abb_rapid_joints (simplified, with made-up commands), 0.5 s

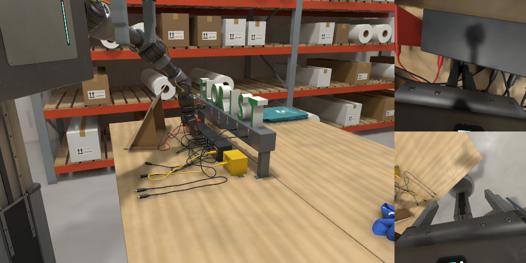R joints 152 7 -126 123 -34 39 -154, 377 -78 534, 0 0 -100, 0 -100 0, 110. L joints 33 74 -91 53 -26 -1 108, 272 819 49, 7 33 -94, 48 -84 -26, 11. Torso joints 919. Base. Camera 579 -558 530, -19 93 -32, 98 20 -1
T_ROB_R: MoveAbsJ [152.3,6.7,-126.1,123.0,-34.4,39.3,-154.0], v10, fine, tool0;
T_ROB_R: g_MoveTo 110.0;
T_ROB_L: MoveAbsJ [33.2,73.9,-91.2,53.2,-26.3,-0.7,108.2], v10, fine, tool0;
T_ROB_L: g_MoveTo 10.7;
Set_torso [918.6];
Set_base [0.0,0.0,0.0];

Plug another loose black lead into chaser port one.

T_ROB_R: MoveAbsJ [152.0,6.3,-126.3,122.2,-34.5,39.7,-154.4], v10, fine, tool0;
T_ROB_L: MoveAbsJ [34.4,71.4,-90.9,48.1,-26.9,1.3,106.6], v50, fine, tool0;
T_ROB_L: g_MoveTo 0.0;
Set_base [0.1,0.0,0.0];
